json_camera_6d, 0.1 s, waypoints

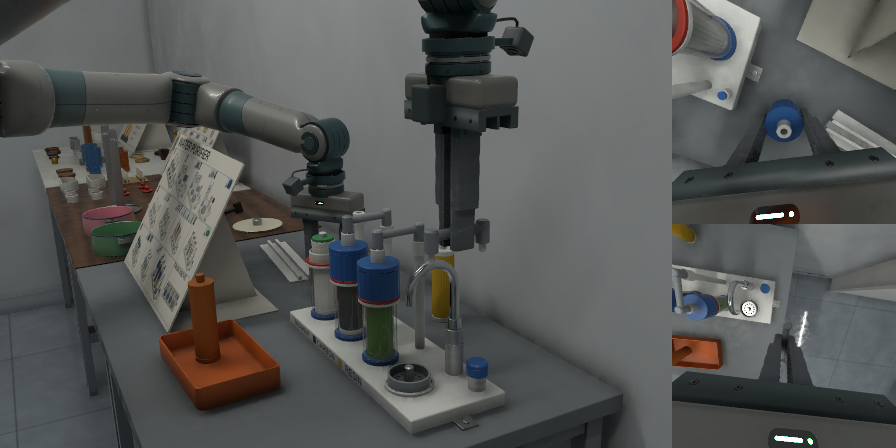R 126 12 727, 4 96 27, 43 23 -87, 10. L -10 103 1272, 5 96 27, -85 -11 52, 57. Base. Camera 468, -4 -96 -27
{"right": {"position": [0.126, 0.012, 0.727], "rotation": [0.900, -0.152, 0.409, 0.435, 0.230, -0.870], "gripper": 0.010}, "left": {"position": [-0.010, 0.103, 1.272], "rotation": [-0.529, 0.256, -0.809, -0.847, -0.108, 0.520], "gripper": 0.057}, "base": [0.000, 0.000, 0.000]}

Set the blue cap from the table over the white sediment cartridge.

{"right": {"position": [0.126, 0.012, 0.728], "rotation": [0.900, -0.152, 0.409, 0.435, 0.223, -0.873], "gripper": 0.000}, "left": {"position": [-0.012, 0.048, 1.251], "rotation": [-0.533, 0.246, -0.810, -0.846, -0.110, 0.522], "gripper": 0.047}, "base": [0.000, 0.000, -0.001]}
